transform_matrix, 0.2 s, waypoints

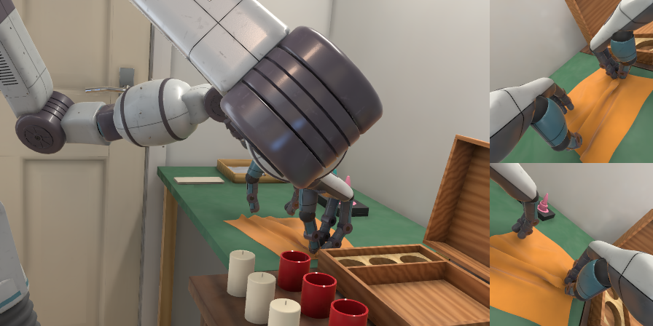R 458 -384 824, 0 -1 -100, 93 -36 0, 0, tips 21 45 154, 31 63 155, 5 60 154. L 523 -212 843, 0 0 -100, -75 66 0, 58, tips 21 -19 154, 29 -97 155, 6 -97 154. Base. Camera -432 -942 1198, 74 64 -22, 66 -74 8
right matrix: 0.357 0.934 0.002 0.458 0.934 -0.357 -0.007 -0.384 -0.006 0.005 -1.000 0.824; gripper: 0.000; thumb: 0.021 0.045 0.154; index: 0.031 0.063 0.155; middle: 0.005 0.060 0.154
left matrix: -0.656 -0.754 0.004 0.523 -0.754 0.656 0.004 -0.212 -0.005 0.000 -1.000 0.843; gripper: 0.058; thumb: 0.021 -0.019 0.154; index: 0.029 -0.097 0.155; middle: 0.006 -0.097 0.154
base: 0.000 0.000 0.000

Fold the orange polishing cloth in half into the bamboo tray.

right matrix: 0.357 0.934 0.002 0.458 0.934 -0.357 -0.008 -0.384 -0.007 0.005 -1.000 0.824; thumb: 0.022 0.061 0.149; index: 0.029 0.053 0.151; middle: 0.006 0.057 0.153
left matrix: -0.656 -0.754 0.003 0.524 -0.754 0.656 0.003 -0.213 -0.005 0.000 -1.000 0.835; thumb: 0.021 -0.019 0.153; middle: 0.006 -0.098 0.154
